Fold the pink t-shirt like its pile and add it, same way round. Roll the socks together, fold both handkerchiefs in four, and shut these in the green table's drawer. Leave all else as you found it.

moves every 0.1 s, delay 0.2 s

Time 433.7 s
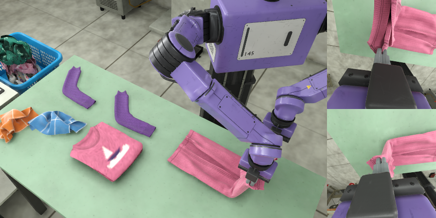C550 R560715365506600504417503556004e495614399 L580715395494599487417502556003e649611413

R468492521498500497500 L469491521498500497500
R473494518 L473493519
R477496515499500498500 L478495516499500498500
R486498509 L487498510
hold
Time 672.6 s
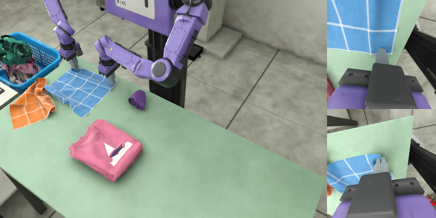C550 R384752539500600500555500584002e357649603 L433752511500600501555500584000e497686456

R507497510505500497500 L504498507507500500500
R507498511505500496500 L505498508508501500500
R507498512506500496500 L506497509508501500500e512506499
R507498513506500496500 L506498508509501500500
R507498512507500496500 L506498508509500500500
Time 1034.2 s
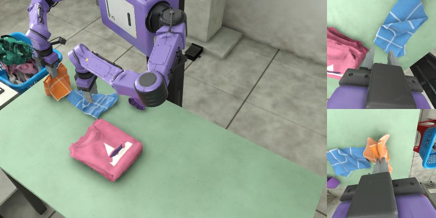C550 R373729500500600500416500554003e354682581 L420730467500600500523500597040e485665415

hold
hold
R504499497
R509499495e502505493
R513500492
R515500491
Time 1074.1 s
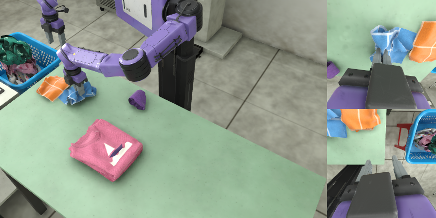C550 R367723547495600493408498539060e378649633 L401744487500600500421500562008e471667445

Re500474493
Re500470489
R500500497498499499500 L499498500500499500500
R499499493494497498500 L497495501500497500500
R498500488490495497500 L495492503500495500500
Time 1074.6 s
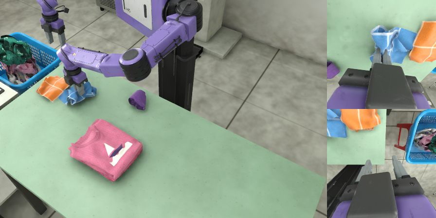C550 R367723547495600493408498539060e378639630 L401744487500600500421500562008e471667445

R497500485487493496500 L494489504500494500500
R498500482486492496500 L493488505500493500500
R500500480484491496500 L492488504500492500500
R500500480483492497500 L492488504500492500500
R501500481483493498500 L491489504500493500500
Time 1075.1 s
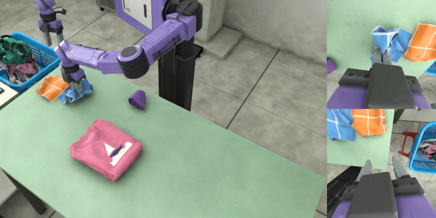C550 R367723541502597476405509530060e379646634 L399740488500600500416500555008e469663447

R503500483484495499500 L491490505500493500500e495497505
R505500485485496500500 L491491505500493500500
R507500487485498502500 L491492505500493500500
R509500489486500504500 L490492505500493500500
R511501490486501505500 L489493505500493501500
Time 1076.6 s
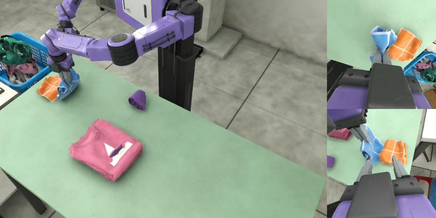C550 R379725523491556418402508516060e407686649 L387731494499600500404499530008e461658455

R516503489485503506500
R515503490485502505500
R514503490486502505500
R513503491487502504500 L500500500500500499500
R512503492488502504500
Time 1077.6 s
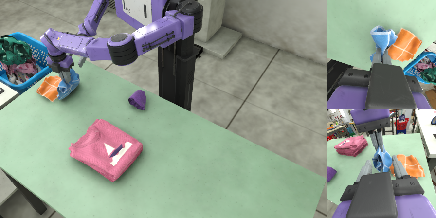C550 R391727515480515403402500521060e423699647 L387731494500600500404500529008e460658456

hold
hold
R500499496500500500497
R499499491
R499499487
R499499485500500500497
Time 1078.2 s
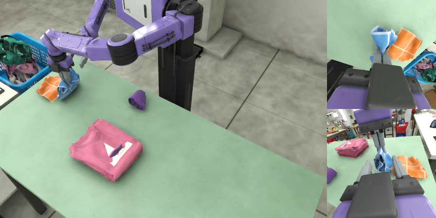C550 R392727514479513403402500521057e423701646 L387731494500600500404500530008e460658456

R498499484
R498499484
R499499485
R499499486501500500496
R499500489
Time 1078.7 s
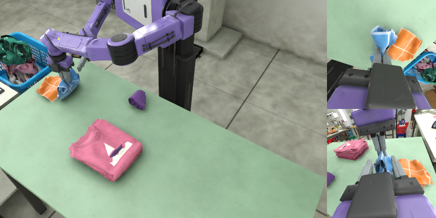C550 R391727507479513403402500521054e426708639 L387731494500600500404500530008e460658456

R499500492
R500500496
hold
hold
R500499500500500500491
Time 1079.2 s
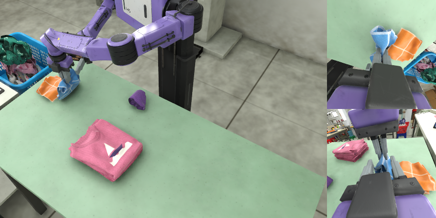C550 R391727503479514403402500521050e427712636 L387731494500600500404500530008e460658456

hold
hold
hold
R500500500500500500492
hold
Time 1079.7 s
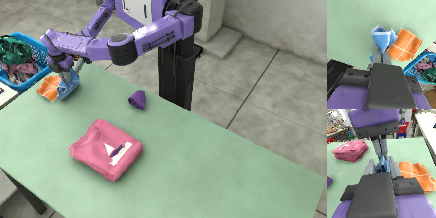C550 R391726503479514403402500521041e427712636 L387731494500600500404500530008e460659456

R500500500500500500492
hold
hold
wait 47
R501500500500500500490
hold
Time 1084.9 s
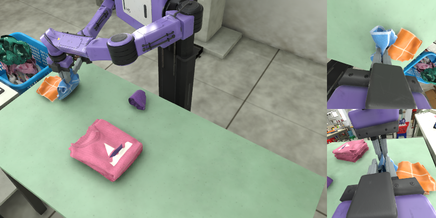C550 R391727503479514403402500521026e427712636 L387731494500600500404500530008e460659456

hold
hold
R500500500500500500494
hold
R500500500500500500495
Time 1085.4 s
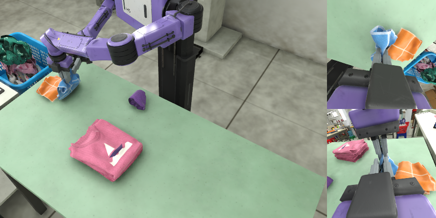C550 R391727503479514403402500521009e428712636 L387731494500600500404500530008e460658456

hold
hold
hold
hold
R500500500500500500490
hold
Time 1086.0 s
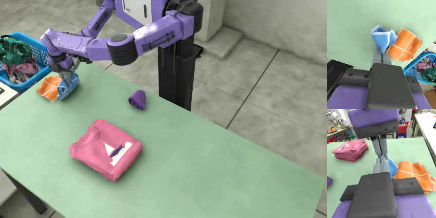C550 R391727503479514403402500521003e428712636 L387731494500600500404500530008e460658456

hold
L500500500500500500507
Le500504500
L500500500500500500510
hold
L500500500500500501497
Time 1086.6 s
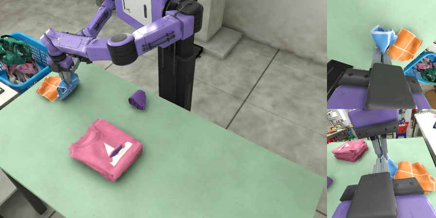C550 R391727503479514403402500521003e428712636 L387731494500600500404500530018e461659456

hold
hold
hold
L500500500500500500508
hold
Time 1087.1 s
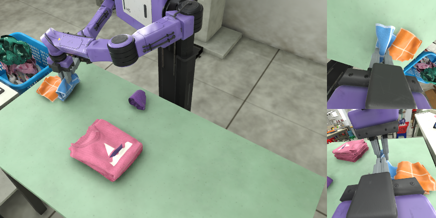C550 R391727503479514403402500521003e428712636 L387732494499600500404499530015e461659455

hold
hold
L500499500500500500506
hold
L500500500500500500506
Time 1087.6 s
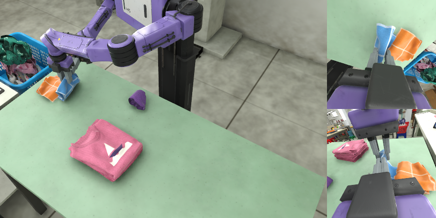C550 R391727503479514403402500521003e428712636 L387732494499600500404500530029e461659455

hold
hold
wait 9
L500499499500500500511
hold
hold
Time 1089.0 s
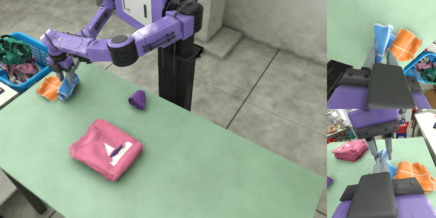C550 R391727503479514403402500521003e428712636 L387732494499600500404500530035e461659455

hold
L500500500500500500512
hold
hold
hold
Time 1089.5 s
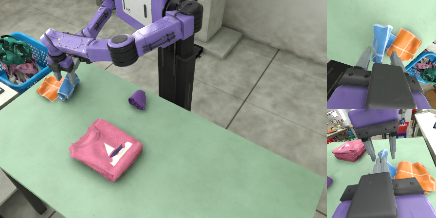C550 R391727503479514403402500521003e428712636 L387731493499600500404500530058e461659455

L501500501500500500512
hold
hold
hold
R503499499 L502500498
R507499497 L507500496
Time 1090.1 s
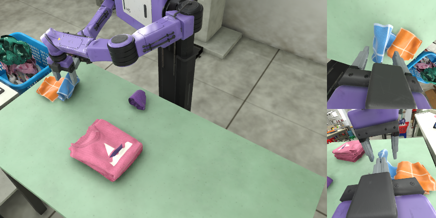C550 R391727503479514403402500521003e428712636 L387731494500600500404500530070e461659455

R514500493e507504496 L514500493
R520500490e502504495 L520500490
R522500489499499500500e499503496 L522500490
R518500492e498502497 L519500491
R512500495 L513500494
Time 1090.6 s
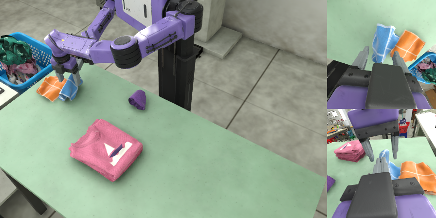C550 R397727500479514403402500521003e430713634 L394731490499600500404499530070e465658450

R506500498500499500500
L502500499
hold
hold
hold
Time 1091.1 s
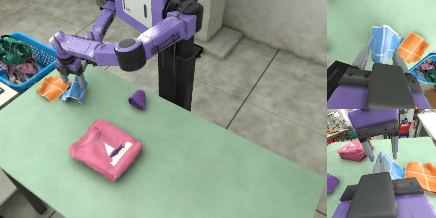C550 R400727498480513403402500520003e429714633 L397732489499600500404499530070e468657447

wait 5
R499499501 L499501501502500499497
R498500501500501500500 L497502502505500498500
R496500502 L495504503507500498497
R495500502 L494505503509500498497
R494500503 L494505503510500497500
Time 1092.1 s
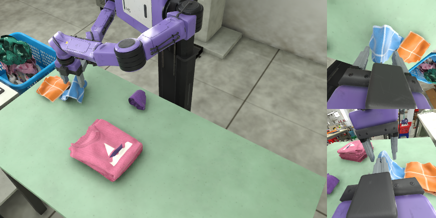C550 R399727499480514403402500520003e429714634 L396732489501600503404500530066e467659448

R494500503 L494505504510500497500e499515503
R494500503 L494504504509500497500
R494500503e500499501 L495505504508500498496
R495499502e502499500 L495503503507500498500
Re503500500 L497502502
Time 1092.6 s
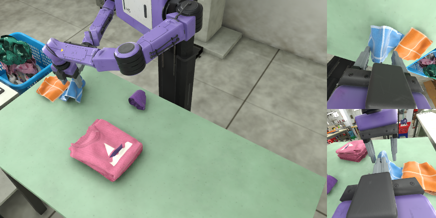C550 R397727500480514403402500521003e427712635 L393734491506598518405500530060e466664449

hold
L500500500501500500500
L500500500
R500500500 L500500500500500500491
hold
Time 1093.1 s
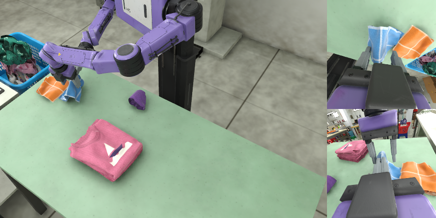C550 R396726500479514403402500521003e428712635 L392735492507597523405500530060e466666450

L500500500
hold
L500500500500500500491
hold
L500500500500500500492
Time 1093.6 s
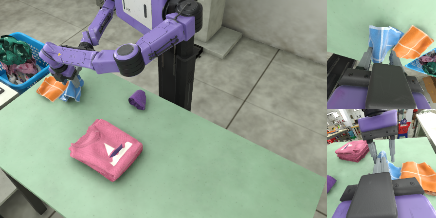C550 R396727500479514403402500521003e428712635 L392735492507597523405500530042e466666450

hold
L500500500500500500491
hold
L500500500500500500490
L500500500500500500490
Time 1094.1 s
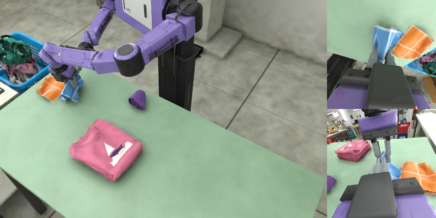C550 R396727500479514403402500521003e428712635 L392735492507597523405500530025e466666450

L500500500500500500493
hold
hold
hold
R501500500
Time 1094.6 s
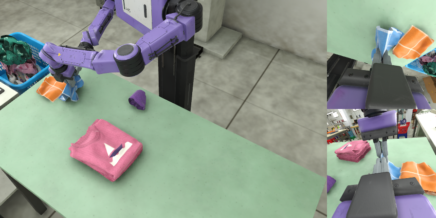C550 R396727500479514403402500521003e428713635 L392735492507597523405500530008e466666450

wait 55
L500499500500499500504
hold
hold
hold
L500500500500500500513
hold
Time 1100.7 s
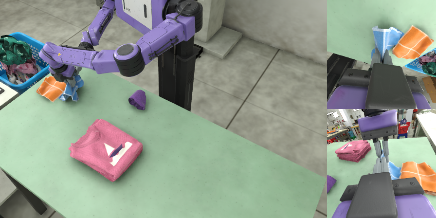C550 R396727500479514403402500521003e428712635 L392735492507597523404500529012e466665450

hold
hold
L500500500500500500512
hold
hold
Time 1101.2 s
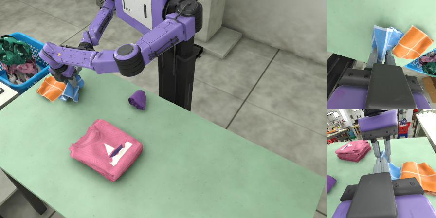C550 R396727500479514403402500521003e428712635 L392735492507597523404500529037e466665450

hold
L500500500500500500513
hold
hold
hold
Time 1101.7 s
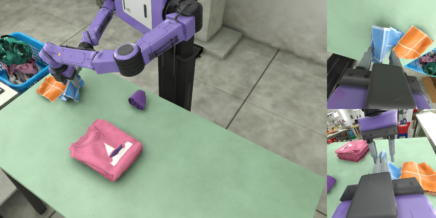C550 R396727500479514403402500521003e428712635 L392735492507597523404500529050e466666450

L500500499
L500500497501500500500
L499501494
L498502490502499500500
L497503487502499500500
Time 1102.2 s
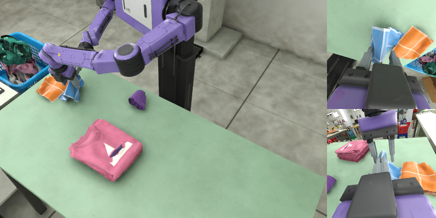C550 R396727500479514403402500521003e428712635 L392735491507597523404500529050e466666450

L496504485503499499500
L497504486
L497503488502499499500
L498502491
L498501494501500500500
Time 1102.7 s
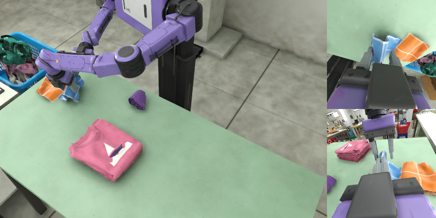C550 R396727500479514403402500521003e428712635 L391737485508596527404500528050e466667450

hold
hold
hold
hold
L500500500500500500493
hold
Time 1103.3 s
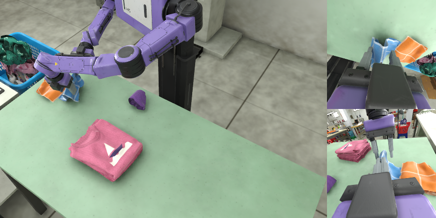C550 R396727500479514403402500521003e428712635 L390737483508596528404500528050e466667450

hold
hold
L501500500500500500492
hold
hold
hold
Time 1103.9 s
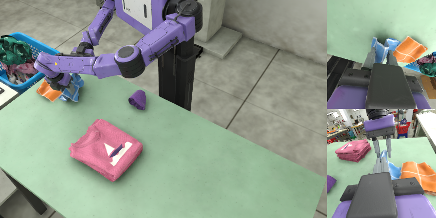C550 R396727500479514403402500521003e428712635 L390737483508596528404500528035e466667450

L500500500500500500493
hold
hold
hold
L500500500500500500492
hold
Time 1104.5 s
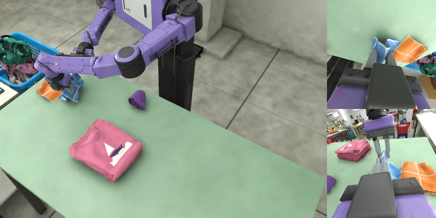C550 R396727500479514403402500521003e428712635 L390737483508596528404500528028e466667450

hold
hold
L500500500500500500493
hold
hold
hold
